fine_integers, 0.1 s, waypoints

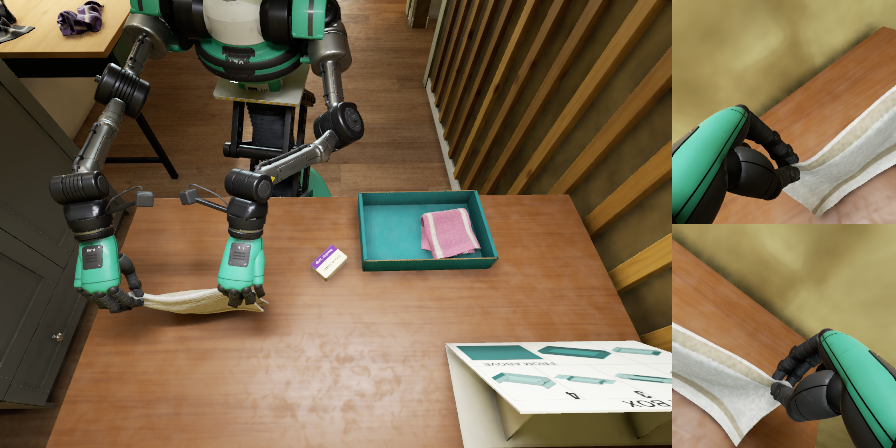R 759 -29 148, 7 10 -99, 97 24 9, 0, tips 19 45 122, 22 60 126, 5 56 125, -12 52 121, -28 54 110. L 725 165 149, 10 -9 -99, -99 -7 -9, 0, tips 17 -36 125, 22 -51 126, 8 -50 125, -13 -48 121, -28 -49 110. Base. Camera 941 390 774, -54 -8 -84, -15 99 0
75854,-2928,14834,-19233,-24678,-1904,0,1870,4488,12183,2196,5997,12568,483,5644,12460,-1238,5205,12138,-2784,5404,10953,72530,16495,14904,-22900,21375,-2148,0,1664,-3608,12486,2222,-5145,12604,821,-5016,12460,-1274,-4753,12122,-2791,-4856,10958,0,0,0

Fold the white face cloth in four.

75900,-2915,14875,-19138,-24755,-1757,0,2148,7857,10070,1936,3377,11349,421,4681,12007,-1240,5291,12140,-2791,5465,10952,72397,16469,14908,-22945,21419,-2009,0,2160,-8122,9831,1738,-2367,11100,508,-3904,11834,-1268,-4767,12158,-2781,-4938,10956,84,-1,-1
